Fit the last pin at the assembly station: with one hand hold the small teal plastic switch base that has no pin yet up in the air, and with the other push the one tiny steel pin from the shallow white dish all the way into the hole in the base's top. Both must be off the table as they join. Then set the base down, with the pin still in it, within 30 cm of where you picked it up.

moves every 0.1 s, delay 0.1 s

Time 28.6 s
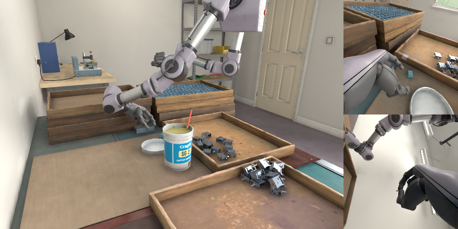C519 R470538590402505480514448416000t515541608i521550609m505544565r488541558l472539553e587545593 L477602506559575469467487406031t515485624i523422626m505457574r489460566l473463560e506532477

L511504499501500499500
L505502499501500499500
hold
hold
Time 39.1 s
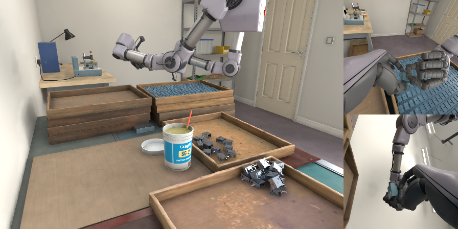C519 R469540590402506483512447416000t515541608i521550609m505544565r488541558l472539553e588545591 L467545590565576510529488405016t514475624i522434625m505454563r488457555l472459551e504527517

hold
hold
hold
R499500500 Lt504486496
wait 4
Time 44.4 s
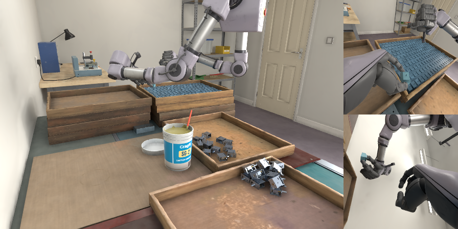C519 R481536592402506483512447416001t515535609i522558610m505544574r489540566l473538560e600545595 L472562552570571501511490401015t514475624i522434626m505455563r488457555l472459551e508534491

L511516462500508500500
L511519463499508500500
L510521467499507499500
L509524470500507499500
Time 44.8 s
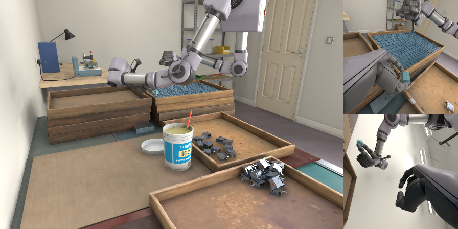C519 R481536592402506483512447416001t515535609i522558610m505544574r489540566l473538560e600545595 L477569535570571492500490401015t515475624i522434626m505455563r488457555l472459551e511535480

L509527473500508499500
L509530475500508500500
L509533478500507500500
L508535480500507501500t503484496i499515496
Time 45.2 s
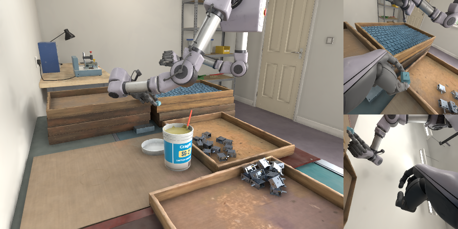C519 R481536592402506483512447416001t515535609i522558610m505544574r489540566l473538560e600545595 L481582522569571484487490401015t515475624i522434626m505455563r488457555l472459551e513536475

L507536483500508502500t503481495i498518494
L507537485500509503500t503478494i498520493
L508538486500510503500t504475492i498523491
L508537487500510503500t505473491i498526490
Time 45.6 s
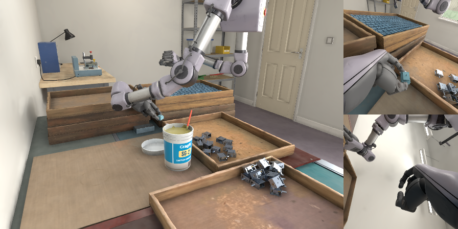C519 R481536592402506483512447416001t515535609i522558610m505544574r489540566l473538560e600545595 L484598514565572476476490403015t514475624i522434626m505455563r488457555l472459551e512535477

L506533490500508503500t505470489i497529487
L504527493500506503500
L502521497
L501517499
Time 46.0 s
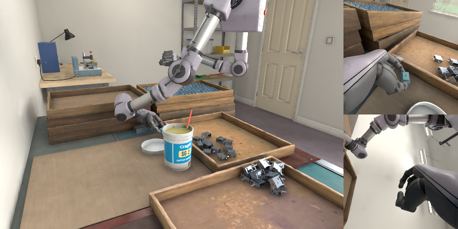C519 R481536592402506483512447416001t515535609i522558610m505544574r489540566l473538560e600545595 L487610510560574470467489406014t513474624i522434626m505455563r488457555l472459551e510535480

L500512500
L500508500t507474491i498526489
L499505500t506483495i498518494m500499499
L499503500t506487497i499514496
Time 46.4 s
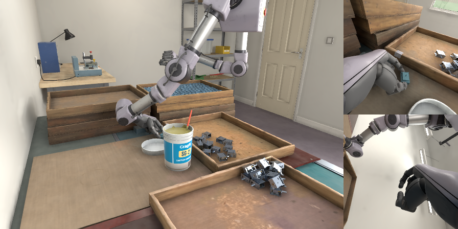C519 R481536592402506483512447416001t515535609i522558610m505544574r489540566l473538560e600545595 L487616510560574470466489407014t514474624i522434626m505455563r488457555l472459551e507533483

hold
Lt503484496i499515495
Lt502481495i498518494m500500501
Lt502478494i498520493
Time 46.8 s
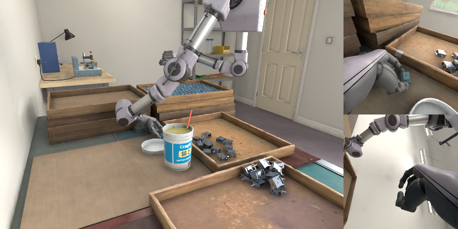C519 R481536592402505483512447416001t515535609i522558610m505544574r489540566l473538560e600545595 L487616510560574470466489407016t516475624i522434626m505454562r488457555l472459551e506533483

Lt502482495i498517494
Lt501494499i499506499m500500499
Lt501501500i500499500m500500499
hold
Lt501501500i500499500
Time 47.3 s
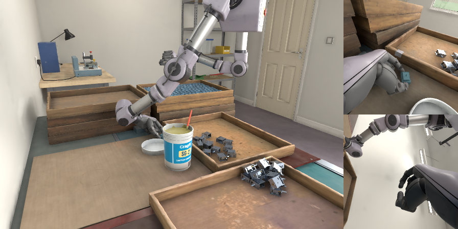C519 R481536592402505483512447416001t515535609i522558610m505544574r489540566l473538560e600545595 L487616510560574470466489407018t516477624i522434626m505454562r488457555l472459551e506533483

Li500498500
Lt500502500i500496500
Lt500506500i501490500m500501504r500501503l500501502
Lt499510500i501486500m500501506r500501505l500501504
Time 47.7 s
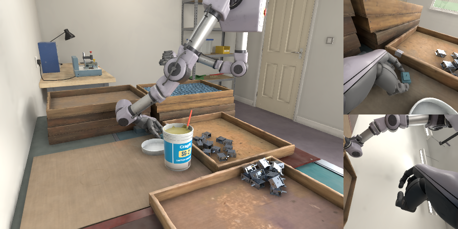C519 R481536592402505483512447416001t515535609i522558610m505544574r489540566l473538560e600545595 L487616510560574470466489407020t516479624i522433625m505454562r488457555l472459551e506533483

Lt499506500i501485500r500501505l500501504
Lt499502500i501488500m500500506r500501505l500501505
Lt500499500i501491500m500500506r500501505
Lm500501505r500501505l500501503
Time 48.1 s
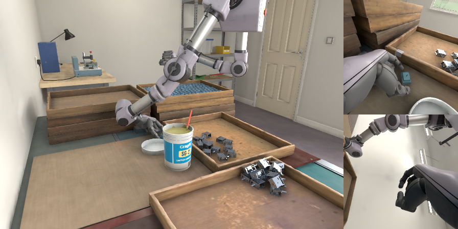C519 R481536592402505483512447416001t515535609i522558610m505544574r489540566l473538560e600545595 L486616510560574470466489407033t515486624i523420625m505456570r489459562l473461556e506533483

Lt500499500i500496501m500501503l500501503
Li500498501l500501502
Li500499501m500500501l500501501
Li500500501
hold
L501499500i500501500
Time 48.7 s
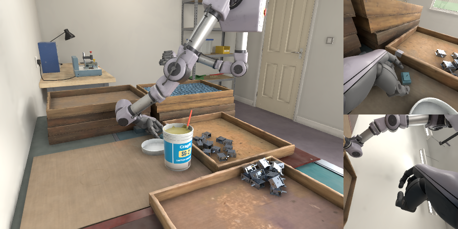C519 R481536592402505483512447416001t515535609i522558610m505544574r489540566l473538560e600545595 L486616510560574470466490406032t515485624i524419626m505457574r489460566l473462559e506533483

L501495500
L500488500i500502499
L498480501i500502500
L494472503i500502500
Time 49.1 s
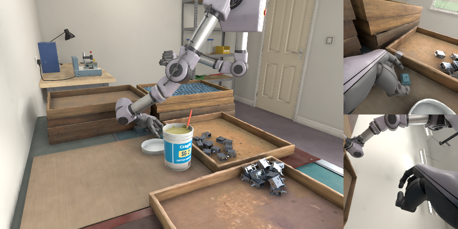C519 R481536592402506483512447416001t515535609i522558610m505544574r489540566l473538560e600545595 L486612510559575470466489407031t515485624i523421626m505456574r489460566l473462559e510535480

L490467506
L486463508
L485464508
L488471506
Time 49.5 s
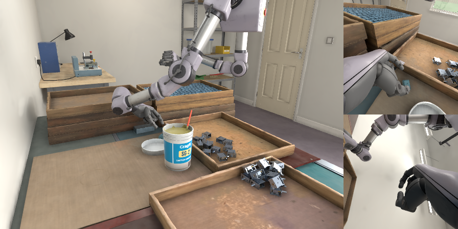C519 R481536592402505483512447416001t515535609i522558610m505544574r489540566l473538560e600545595 L482598513559575470466489407030t515485624i523422626m505456574r489460566l473462559e510535478

L492481504
L497491502
hold
L500500500
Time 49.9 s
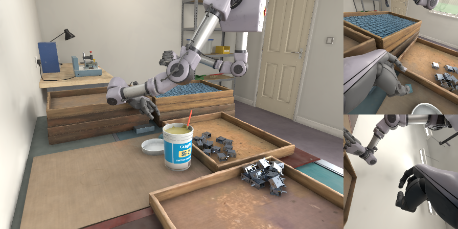C519 R481536592402505483512447416001t515535609i522558610m505544574r489540566l473538560e600545595 L479591514559575470466489407030t515485624i523422626m505456574r489460566l473462559e509534478

hold
hold
hold
hold
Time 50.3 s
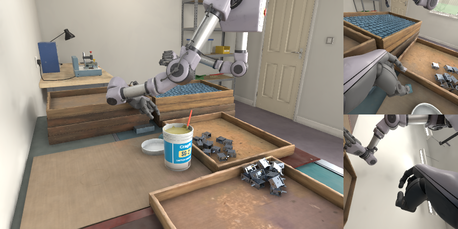C519 R481536592402506483512447416001t515535609i522558610m505544574r489540566l473538560e600545595 L479591514560574470466489407030t515485624i523422626m505456574r489460566l473462559e509534478

hold
hold
hold
hold
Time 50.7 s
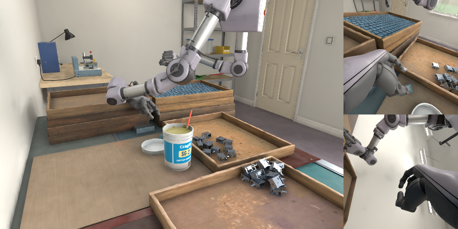C519 R481536592402506483512447416001t515535609i522558610m505544574r489540566l473538560e600545595 L479591514560574470466489407030t515485624i523422626m505456574r489460566l473462559e509534478

done
